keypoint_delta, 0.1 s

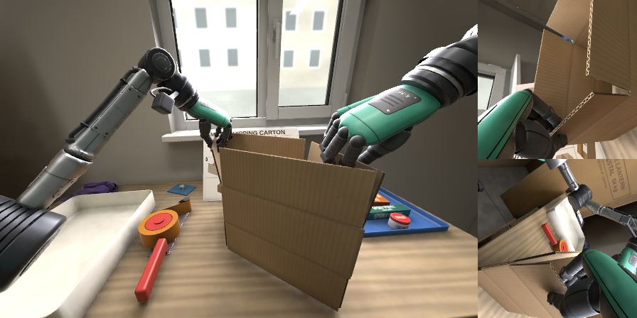R 173 117 248, -7 91 42, -98 0 -18, 0, tips 16 39 124, 21 52 126, 4 52 125, -12 50 121, -27 49 109. L -63 113 427, -8 91 41, -98 0 -19, 0, tips 15 -38 124, 21 -50 125, 3 -51 125, -13 -51 122, -29 -49 109. Base. Head 6 -1. Camera 379, -1 33 94, 100 4 0

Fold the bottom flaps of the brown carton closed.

R498499496500501499500501499t504531484i498479491m501495498r500497499l500499500 L503500504493500500502500502t503469485i498516493m501507496r501506497l500500500 B500500500
